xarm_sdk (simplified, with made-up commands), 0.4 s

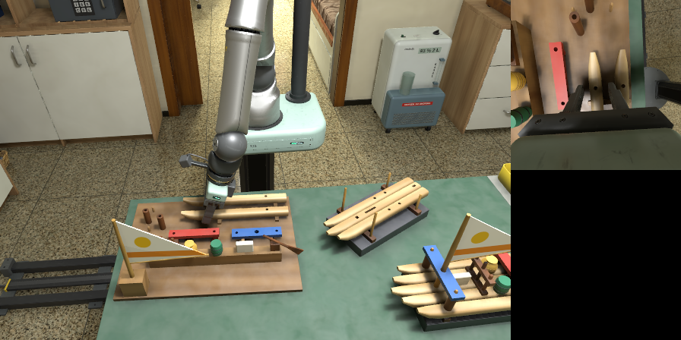R 418 -162 41, -1 -33 -94, -100 3 0, 46. Camera 1148 -72 780, -77 4 -64, 7 100 -3
arm.set_servo_cartesian([418.0, -161.8, 41.2, -180.0, -19.1, -91.9])
arm.set_gripper_position(356)

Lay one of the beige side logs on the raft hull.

arm.set_servo_cartesian([418.0, -161.8, 36.2, -179.8, -19.1, -91.9])
